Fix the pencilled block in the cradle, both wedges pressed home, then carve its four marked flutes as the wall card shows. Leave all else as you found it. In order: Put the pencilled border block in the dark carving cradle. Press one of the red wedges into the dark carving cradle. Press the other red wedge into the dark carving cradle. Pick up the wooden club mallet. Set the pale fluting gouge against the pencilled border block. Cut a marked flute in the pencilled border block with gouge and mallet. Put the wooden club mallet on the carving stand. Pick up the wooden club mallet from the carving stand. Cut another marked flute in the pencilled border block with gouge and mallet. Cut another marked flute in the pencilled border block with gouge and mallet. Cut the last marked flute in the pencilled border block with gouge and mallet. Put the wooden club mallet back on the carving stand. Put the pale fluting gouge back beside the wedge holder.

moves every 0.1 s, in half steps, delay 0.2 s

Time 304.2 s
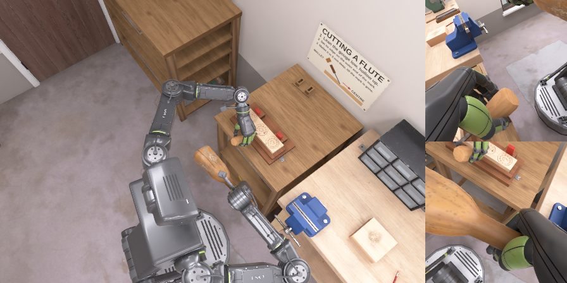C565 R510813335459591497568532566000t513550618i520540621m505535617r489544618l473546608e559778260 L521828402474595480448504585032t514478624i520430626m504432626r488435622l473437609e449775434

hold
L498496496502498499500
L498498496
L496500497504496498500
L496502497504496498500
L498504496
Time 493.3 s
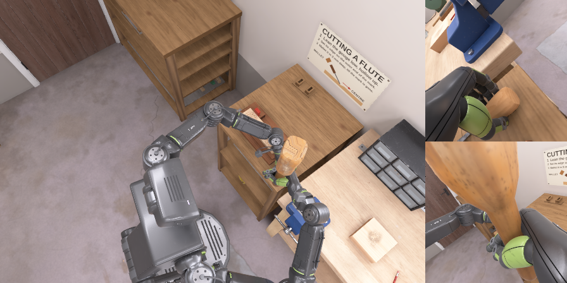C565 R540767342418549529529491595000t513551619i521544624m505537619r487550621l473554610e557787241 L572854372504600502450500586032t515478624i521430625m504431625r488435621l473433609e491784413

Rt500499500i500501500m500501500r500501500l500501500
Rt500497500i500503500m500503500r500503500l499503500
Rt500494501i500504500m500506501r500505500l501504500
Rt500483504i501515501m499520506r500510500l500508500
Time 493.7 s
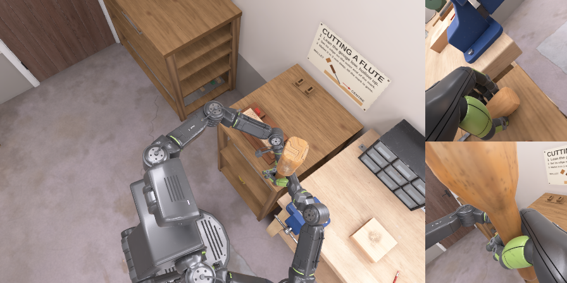C565 R539768342417547530529491595000t513551619i521546624m505536618r487550621l473555610e556788241 L572854372504600502450500586032t515478624i521430625m504431625r488435621l473433609e491784413

Rt501476506i501519502m499519507l500506499
Rt501469506i502525501m498518508 Lt502464487
Rt501462508i502524504r500502501
Rt502456508i502526506m497517510
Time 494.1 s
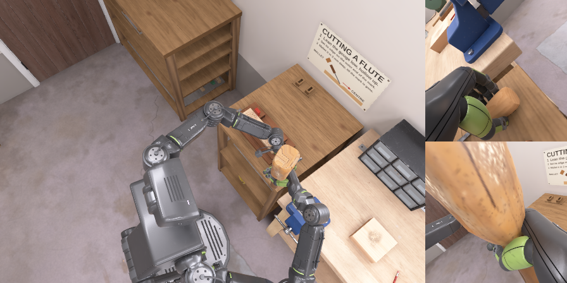C565 R540768342417547529529491595000t514552616i521547621m505539615r487560621l473564609e556787241 L572854372504600502450500586032t515478624i521430625m504431625r488435621l473433609e491784413

Rt503453507i502519506m496517510
Rt500506499i500497500m499502503r500494500l500494500
Rt501542491i499482496m501499499r500500499l500499500
Rt504558478i498473491m501494496r500502500l500501500
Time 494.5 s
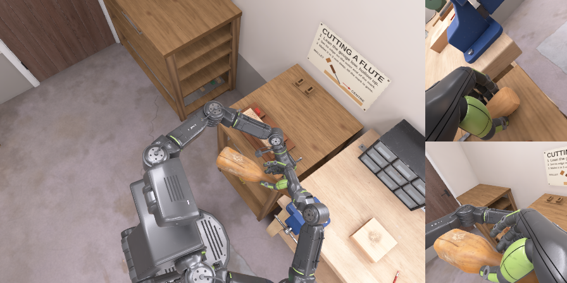C565 R539767342418548530529490595042t516508624i524573627m502556625r487561622l473563609e557787241 L572854372504600502450500586032t515478624i521430625m504431625r488435621l473433609e491784413

Rt499496501i499498501m500507501l500503500
Rt498483508i499505504m500508503r500501500
Rt500493504i498499500m501504501
R496498497t500497502i499500500m501502500
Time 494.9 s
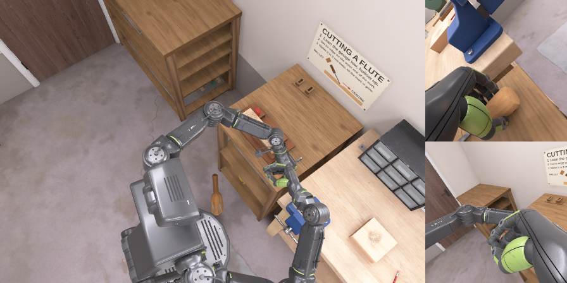C565 R539767342418548530529491595001t515542619i523559625m502556624r487561622l473563609e557787241 L572854372504600502450500586032t515478624i521430625m504431625r488435621l473433609e491784413

Rt500498502
hold
Ri500501500
hold
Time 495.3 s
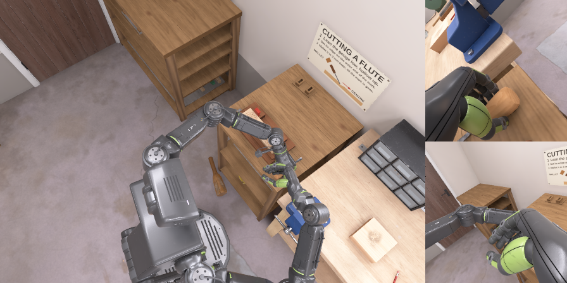C565 R539767342418548529529491595012t515533624i521560626m503560625r487561621l473563609e557787241 L572854372504600502450500586032t515478624i521430625m504431625r488435621l473433609e491784413

hold
hold
hold
hold
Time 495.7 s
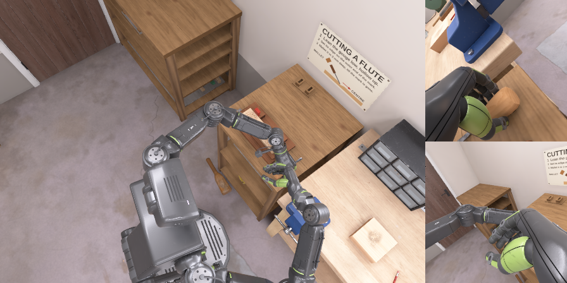C565 R539767342418548529529491595013t515533625i521561625m503560625r487561621l473563609e557787241 L572854372504600502450500586032t515478624i521430625m504431625r488435621l473433609e491784413

hold
hold
hold
hold
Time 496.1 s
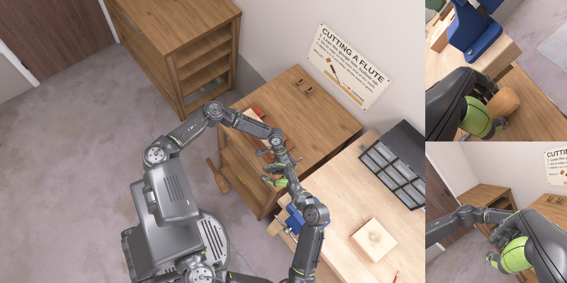C565 R539767342418548529529491595013t515533625i521561625m503560625r487561621l473563609e557787241 L572854372504600502450500586032t515478624i521430625m504431625r488435621l473433609e491784413

hold
Lt502467489i499518495m501512496r500504499
Lt501485496i499508498m500506498r500502500
Lt500501500i500499500m500499500r500499500
Lt500502500i500497500m500497500r500497500l500497500
Lt500504500i501496500m500495500r500495500l500495500
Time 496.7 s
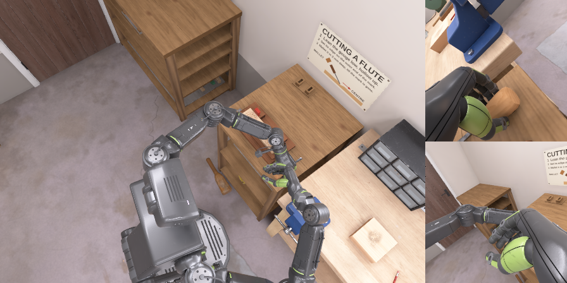C565 R539767342418548529529491595013t515533625i521561625m503560625r487561621l473563609e557787241 L572854372504600502450500586033t515478624i521429625m504431625r487435622l473433609e491784413

Lt500512500i500487500m500487500r500484500l500483500
Lt500513500i500488500m500487500r500483500l500482500
Lt500508500i500493500
Lt500501500i500499500l500496499
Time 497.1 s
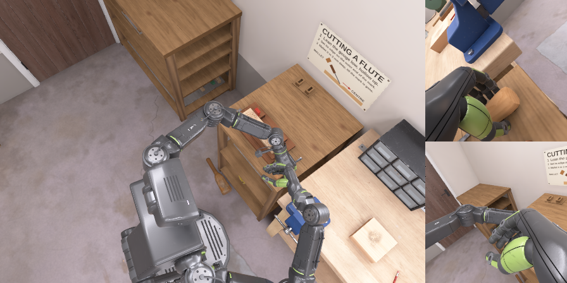C565 R539767342418548529529491595013t515533625i521561625m503560625r487561621l473563609e557787241 L572854372504600502450500586052t515487624i521419625m504421626r487423622l473421610e491784413

hold
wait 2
Rt500498500i500502500m501502500r500502500l500502500
R501500493499502498500t500486500i500514500m501514500r500512500l500512500e501490488
R505502484498506496500t500479500i500521500m500521500r501518500l500517501e498490476
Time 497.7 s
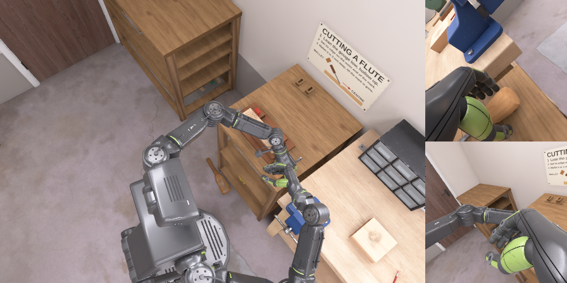C565 R539767342418548529529491595013t515533625i521561625m503560625r487561621l473563609e557787241 L572854372504600502450500586060t515491624i521416625m504415625r487415622l473413609e491784413

R513508466495514491500l500515500e492494456
R522514447492522486500r500510500l500509499
R529518432491528482500l500505499 L497492499
R533522426490532481500 L496486497
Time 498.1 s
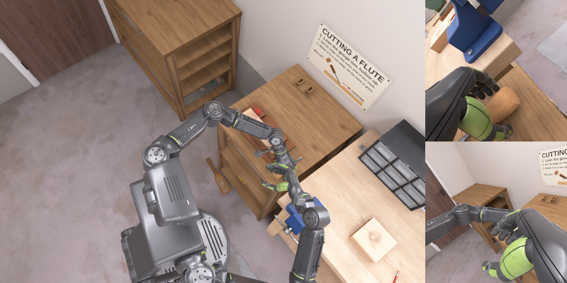C565 R541769339421551533533491594050t515515625i521580626m504580625r488578622l473580610e556786236 L572854372504600502450500586060t515491624i521416625m504415625r487415622l473413609e491785413

R534522420489534479500r500501500 L497474499
R534522420489532479500 L497462499
R535522422488532477500 L494446497
R536524424488534477500 L487434493
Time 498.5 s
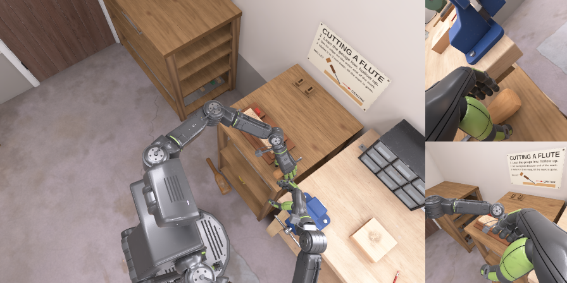C565 R549774324438564545553492585056t515511625i521582625m504582625r487582622l473585609e549782216 L572851372504600502450500586060t515491624i521416625m504415625r487415622l473413609e490783414

R534522425489534479500 L480424488499500498500e491456516
R533524423489534479500e437472429 L473416483
R533524423489534479500e435470438 L465416482500498500500
R533522426489534479500e434466445 L460422490499494498500
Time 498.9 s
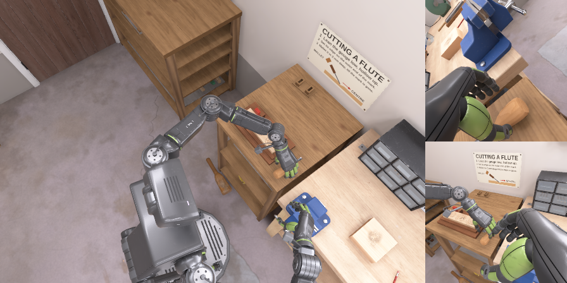C565 R558780308462577552571488570056t515511625i521582625m504582625r488582622l473585609e537778199 L570838371505600502450501586060t515491624i521416625m504415625r487415622l473413609e488776417

R530522434489530479500 L456438503496486497500
R527522440488528482500 L450454518495476496500
R519516456491522487500 L446470527493470495500
R513508470495514491500 L445478532493468495500
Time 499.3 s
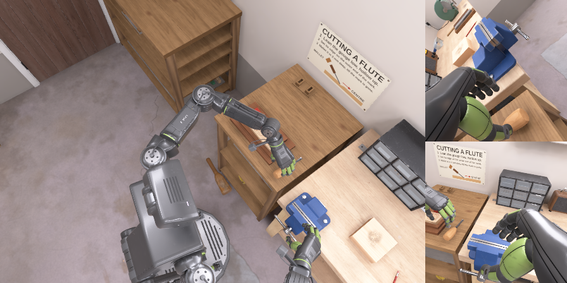C565 R567786291487585552584481552056t515511625i521582625m504582625r488582622l473585609e522771186 L562822368506600502445502584060t515491624i521416625m504415625r487415622l473413609e481766422

R506504486497506495500 L444482535494466494500
L442482536493464492500
L440482537492462493500
L440482537492462493500
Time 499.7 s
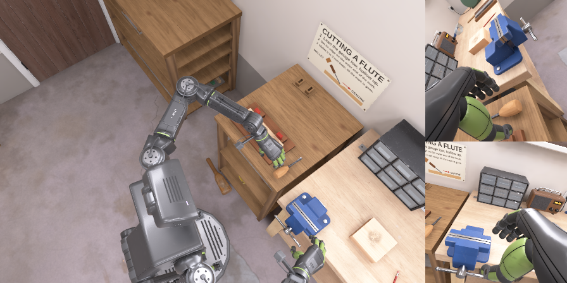C565 R571789284499587549587477543056t515511625i521582625m504582625r488582622l473585609e516768183 L551817375511599499427508568060t515491624i521416625m504415625r487415622l473413609e465762430

L440480537492462493500
L439482535492462493500
L440482537493462492500
L440482537494462494500
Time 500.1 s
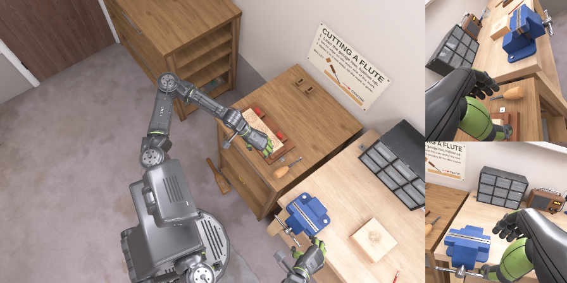C565 R571789284499588548587477543056t515511625i521582625m504582625r488582622l473585609e516768183 L539814383517599497412516545060t515491624i521416625m504415625r487415622l473413609e445763434

L443482533493466495500
L450484529493468495500
L462488523495476496500
L475492513498486496500
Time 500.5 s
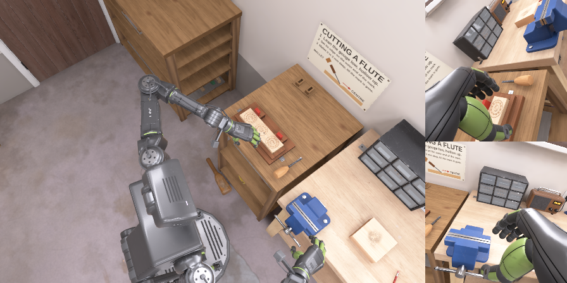C565 R571789284499588548587477543056t515511625i521582625m504582625r488582622l473585609e516768183 L527810390523597498404523518060t515491624i521416625m504415625r487415622l473413609e426766433

L488496507499492498500
L495498503
hold
hold
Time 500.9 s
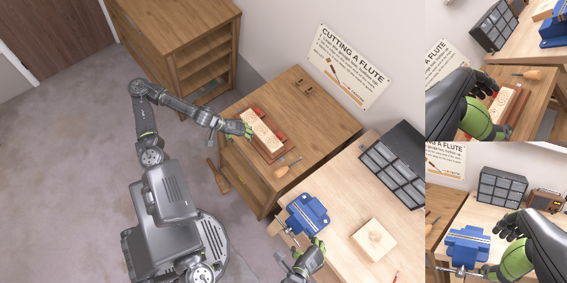C565 R571789284499588548587477543056t515511625i521582625m504582625r488582622l473585609e516768183 L521808394526597499404526505060t515491624i521416625m504415625r487415622l473413609e418768432

hold
hold
R499498498
R502498499 L498500501
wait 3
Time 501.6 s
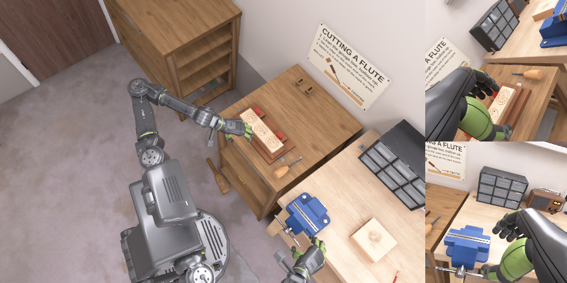C565 R571789284499588548587477543056t515511625i521582625m504582625r488582622l473585609e516768183 L521808394526597499403526505060t515491624i521416625m504415625r487415622l473413609e417768432

B500501499
B498505492
B494511481
B490518468
L493498504500500500500 B487525457
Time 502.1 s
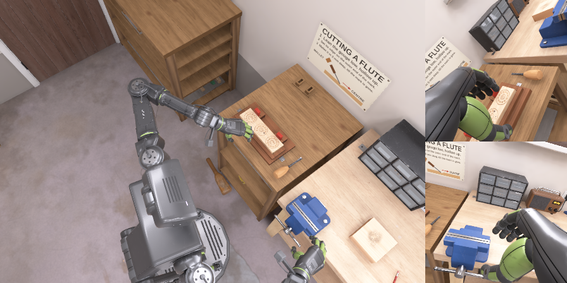C565 R571789284500588548588477542056t515511625i521582625m504582625r488582622l473585609e515769183 L521808394526597499403526505060t515491624i521416625m504415625r487415622l473413609e418768432

L493498504 B485531447
B483536439
B481540432
B479543426
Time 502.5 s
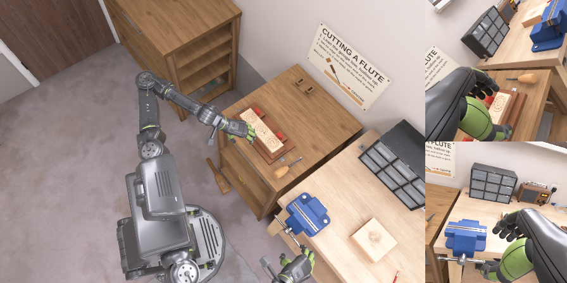C565 R559789276506588548592477531056t515511625i521582625m504582625r488582622l473585609e492769183 L524808392525597496405525517060t515491624i521416625m504415625r487415622l473413609e425768443

B479545423
B479546422
B479546422
B480544425
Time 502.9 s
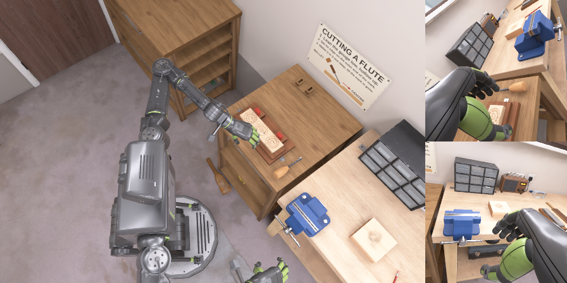C565 R538789268516588546597477511056t515511625i521582625m504582625r488582622l473585609e452769191 L527808388523597490411525537060t515491624i521416625m504415625r487415622l473413609e443768459

B481541429
B482537435
B484532444
B487528453
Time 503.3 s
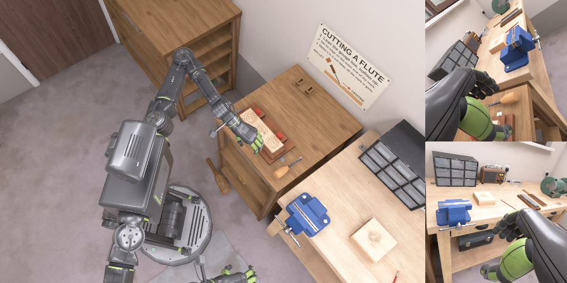C565 R513788264526588541597477489056t515511625i521582625m504582625r488582622l473585609e412769209 L530808384521597485421525556060t515491624i521416625m504415625r487415622l473413609e464768471

B490521464
B493514475
B496507487
hold
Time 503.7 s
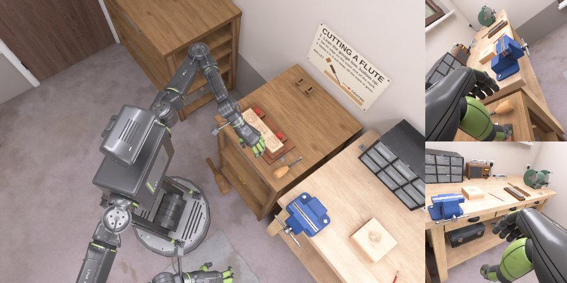C565 R497788265531588537594477475056t515511625i521582625m504582625r488582622l473585609e389769225 L532808381518597482430526567060t515491624i521416625m504415625r487415622l473413609e479768477

hold
hold
hold
hold
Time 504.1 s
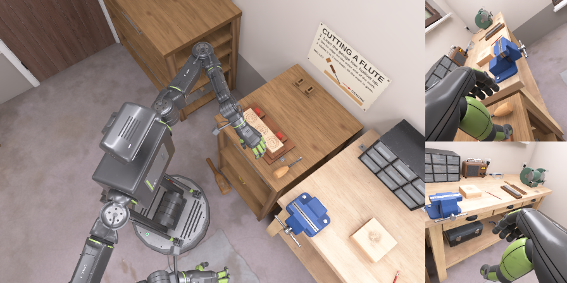C565 R495789265532588536593477472056t515511625i521582625m504582625r488582622l473585609e386768227 L532808380518597482432525569060t515491624i521416625m504415625r487415622l473413609e481768477

hold
hold
L499498498
L497498495
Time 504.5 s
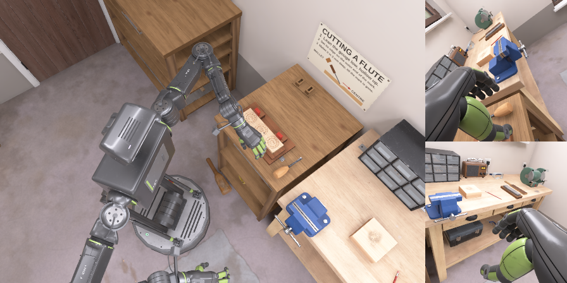C565 R495789265532588536593477473056t515511625i521582625m504582625r488582622l473585609e386769227 L532809380518597482432525569060t515491624i521416625m504415625r487415622l473413609e481768477

L496498493498502501500
L497498490496504502500
L495496487496504500500
L493496483496504500500
